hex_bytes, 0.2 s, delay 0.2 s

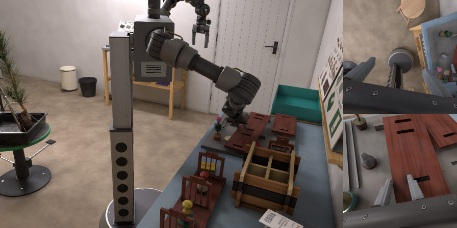R 413 664 1385, 47 73 49, 82 -17 -54, 35. L 193 308 1825, 0 100 0, 58 0 -81, 110. Base. Camera 732, 2 40 92, 100 -4 0

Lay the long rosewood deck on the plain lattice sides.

8457F084380D7DF804FFF800800800800800800000800800800
